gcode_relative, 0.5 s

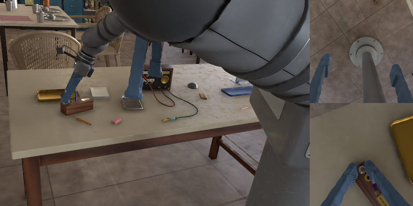R 720 -352 66, 39 15 -91, 35 -94 -1, 17. L 383 72 336, 0 0 -100, -20 -98 0, 124. Camera 333 629 545, 4 -91 -42, -99 -10 11

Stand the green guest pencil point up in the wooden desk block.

T1 G91 G1 X-7.5 Y-2.8 Z60.8 A0.0 B0.0 C0.0 S57.0
